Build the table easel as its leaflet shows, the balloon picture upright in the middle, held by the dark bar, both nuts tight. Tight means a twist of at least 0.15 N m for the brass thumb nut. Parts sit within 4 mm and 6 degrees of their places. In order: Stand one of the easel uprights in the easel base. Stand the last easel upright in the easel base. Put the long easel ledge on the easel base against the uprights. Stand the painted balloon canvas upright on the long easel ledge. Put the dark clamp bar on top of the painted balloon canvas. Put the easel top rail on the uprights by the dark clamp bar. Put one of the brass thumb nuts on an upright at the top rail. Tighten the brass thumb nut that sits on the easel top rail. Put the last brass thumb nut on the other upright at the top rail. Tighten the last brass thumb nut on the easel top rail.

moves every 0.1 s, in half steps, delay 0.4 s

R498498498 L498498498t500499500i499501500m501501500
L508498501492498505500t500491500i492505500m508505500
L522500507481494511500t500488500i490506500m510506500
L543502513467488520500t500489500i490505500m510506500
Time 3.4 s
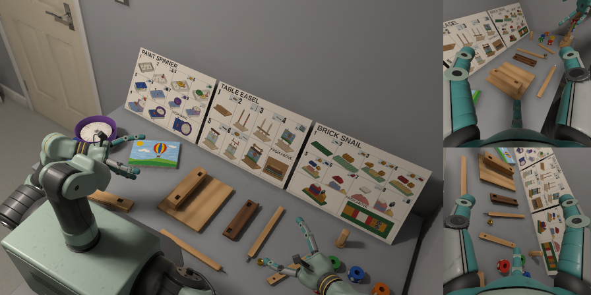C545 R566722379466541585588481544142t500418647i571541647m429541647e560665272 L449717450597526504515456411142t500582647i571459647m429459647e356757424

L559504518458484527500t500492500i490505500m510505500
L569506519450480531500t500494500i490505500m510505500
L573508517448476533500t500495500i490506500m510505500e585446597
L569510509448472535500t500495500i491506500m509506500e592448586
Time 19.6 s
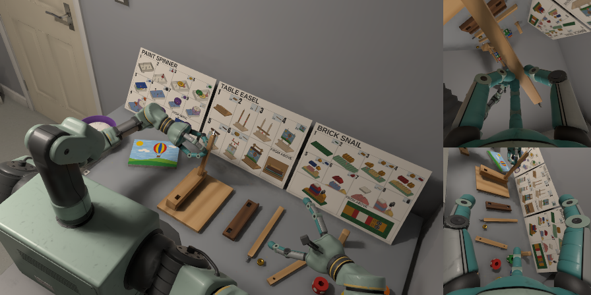C545 R566701379466541585588481544142t500418647i571541647m429541647e560643272 L504731479584524452549499587013t500521647i506491642m494491642e404716457

L494512500
L494512500t500479490i494513493m506514493
L494510500
L496510500
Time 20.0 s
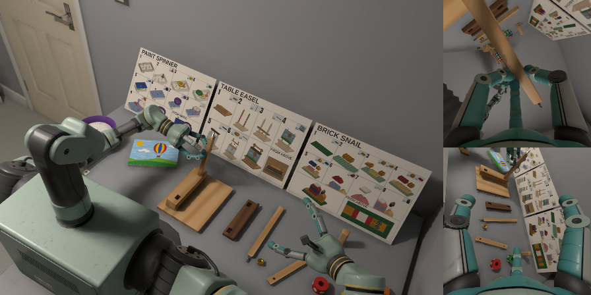C545 R566701379466541585588481544142t500418647i571541647m429541647e560643272 L504733479584524452549499587013t500521647i506491643m494491642e405716456

L496512500
L496512500
L494512500
L494508500
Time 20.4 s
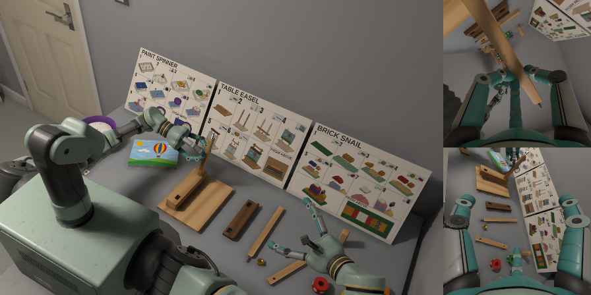C545 R566701379466541585588481544142t500418647i571541647m429541647e560643272 L503735479584524452549499587013t500521647i506491642m494491642e405717456

L494508500
L498496498500500500500i495513494
hold
L496496500
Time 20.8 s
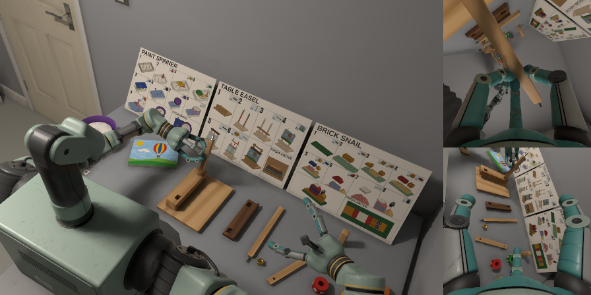C545 R566701379466541585588481544142t500418647i571541647m429541647e560643272 L503737479584524452550499587013t500522647i506491642m493491642e406717456

hold
hold
hold
R486516505502488494500t500506500i495497500m505497500 Lt500486494i496506496m505507496
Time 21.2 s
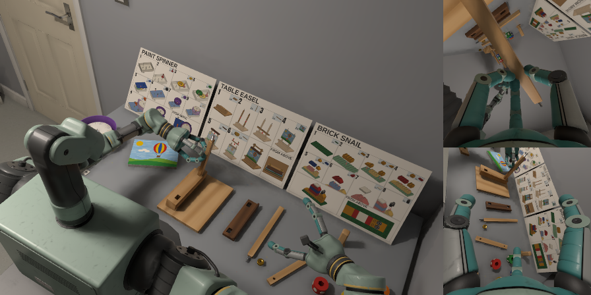C545 R566701379466541585588482544142t500418647i571541647m429541647e560643272 L503737479584524452550499587013t500522647i506491642m493491642e406717456

R475538514503474488500t500512500i490494500m510494500 Lt500497499i499502499m501502499
R464564526505458480500i490494500m510494500 Lt500501500i501500500m499500500
R456578533506448476500t500509499i491495499m509495499 Lt500503500i502499500m498499500
R454588537506442472500t500506500i491495500m509495500 Lt500503499i503499500m497499500
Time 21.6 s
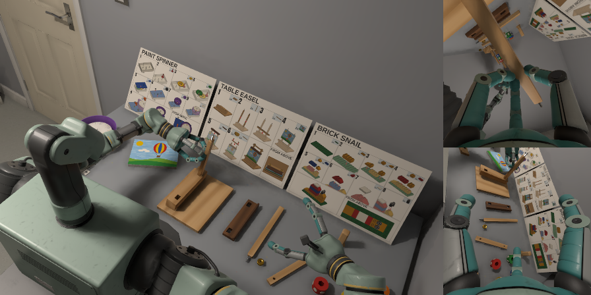C545 R566701379466541584587481545142t500419647i570540647m430540647e560643272 L503737479584524452550499587013t500522647i506491642m493491642e405717456

R452590539506440470500t500505500i490495500m510495500 L494496500t500504500i507497501m493497501
R455590541504440468500t500506500i490494500m510494500 L482484505t500512500i518493503m483493503
R457590541504442468500t500507500i490494500m510494500 L465468514t500509500i518494503m483494503
R463588543502444466500t500508500i490494500m510494500 L445450524502498502500i514495503m486496503
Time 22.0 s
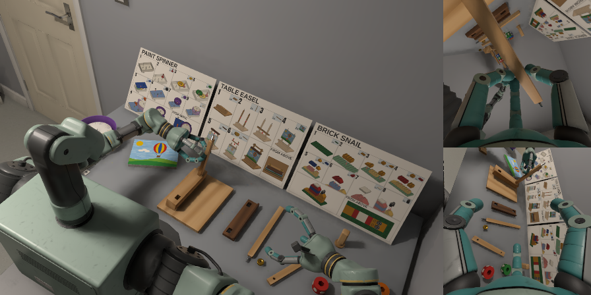C545 R559713384450544574569469565116t500433646i557533647m443533647e569654281 L503737479584524452550499587018t500525647i508490643m492490642e406717456

R467584544500444464500t500508500i490494500m510494500 L432438529504494504500t500500499i508498501m492498501
R473578548499444460500t500508500i490494500m510494500 L414426528509484507500i504499501m496499501
R477576548497446458500t500508500i490494500m510494500e517582605 L401418525515474511500
R483572549497448458500t500509500i490494500m510494500 L389412521521462517500m499500500
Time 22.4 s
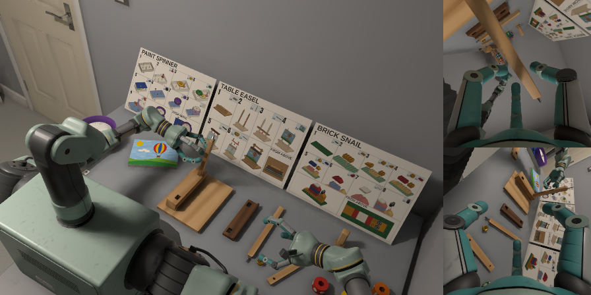C545 R552729390436553556536457583093t500441647i545526647m455526647e576672293 L499734482585524452549499587047t500535647i525484646m475484646e402716457

R489566551497448456500t500510500i495497500m505497500 L383408516525456518500m499500500
R498558554497448456500t500512500i495498500m505498500 L381404512525452520500
R504552558497450454500t500512500i498499500m502499500 L383404512525452520500e366442481
R510544561497452452500t500504499i492496498m508496498 L385404512526452522500
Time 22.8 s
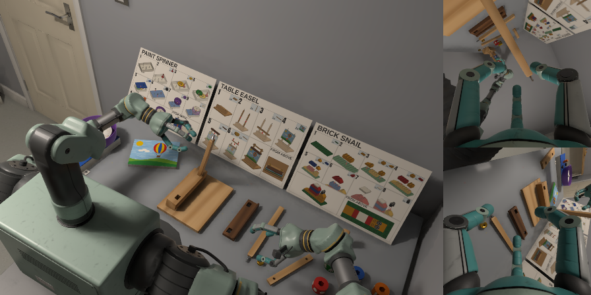C545 R548743398435568534499454589069t500451647i534519647m466519647e579687308 L484721487588533465538495592051t500534646i529483647m472483646e382712458

R516538565499454450500t500513496i480489492m520489492 L385406512526452522500
R523526569499456448500t500504499i495497499m505497499 L385406512528450522500
R527518570498458446500t500501501i506503502m494503502 L385406512528450522500
R529506574498460444500 L387406512528450522500
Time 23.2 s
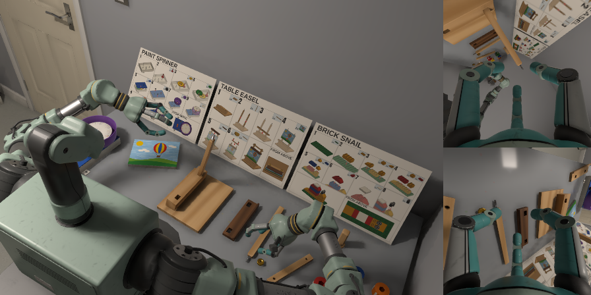C545 R549753407447583516462460583053t500464647i529517647m471517647e580693327 L465707490588547497512484598051t500534646i529483647m471483646e358703454

R531500578498462444500 L387406513526452522500
R533506576499464448500 L389406513526452522500
R531520568497470454500 L391410513525452520500
R521536545498480468500 L404422510523458519500
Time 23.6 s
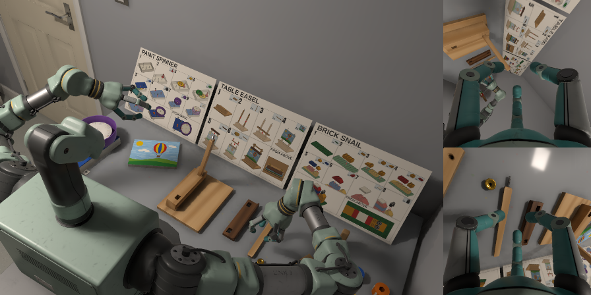C545 R554758418471596504433477570047t500467646i526515646m474515646e578692346 L445692494577556529487468594051t500534646i529483647m471483646e341688449

R509544521 L424438507519466515500
R504534504 L454460503511478511500
L478480499
L494492498502496502500
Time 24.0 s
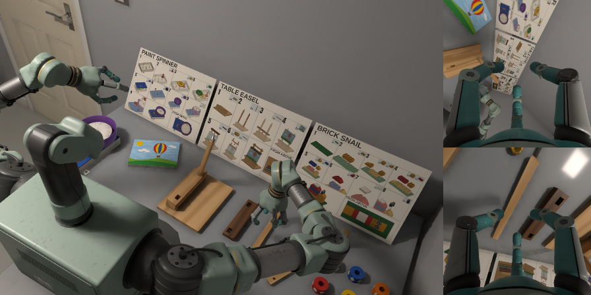C545 R559760429495600500418496557052t500466647i529517647m471517647e576689359 L428679497561558554470454584051t500534646i529483647m471483646e334678446

hold
hold
hold
hold
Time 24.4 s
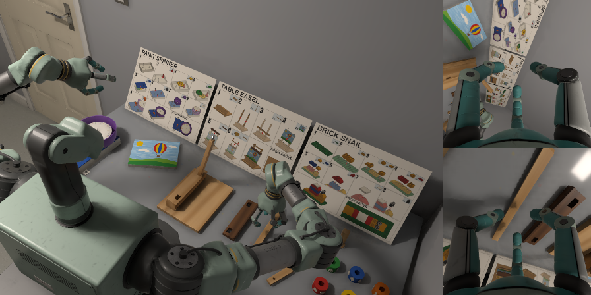C545 R560765431500600500417500555052t500466647i529517647m471517647e573692363 L420672498550558565463447576051t500534646i529483647m471483646e331672443

hold
R500496494 L504498494
hold
hold
L502496496
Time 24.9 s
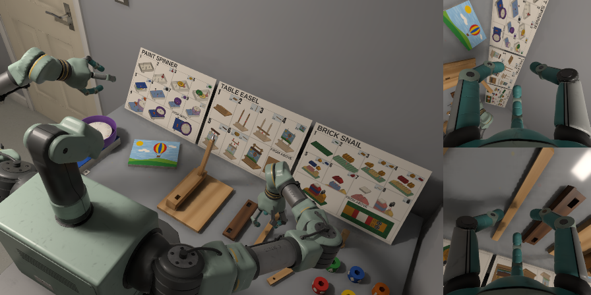C545 R560765431500600500417500555052t500466647i529517647m471517647e573692363 L420672498550557565462447576051t500534646i529483647m471483646e331672443

R500496498
hold
hold
R502524498
R502548500
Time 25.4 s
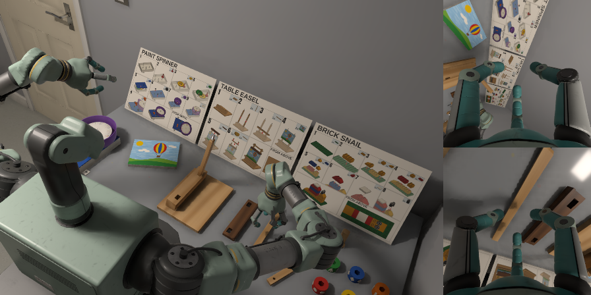C545 R560765431500600500417500555052t500466647i529517647m471517647e573691363 L421672498550557565462447576051t500534646i529483647m471483646e331672444

R502562500
R502556500
R502546498
R502540498
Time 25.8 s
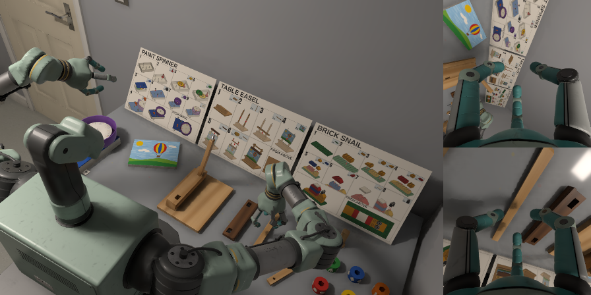C545 R560768431500600500417500556052t500466647i529517647m471517647e573693363 L421672498550557565462447576051t500534646i529483647m471483646e331672444

R500526498
hold
hold
hold
